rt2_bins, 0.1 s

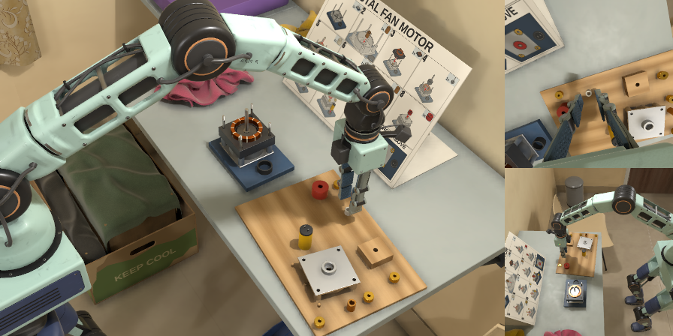R 630 -161 59, 0 0 -100, -21 -98 0, 30. Base. Camera -60 -761 1092, 41 55 -73, 80 -59 0

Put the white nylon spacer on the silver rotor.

0 128 128 123 128 128 128 199 128 128 128
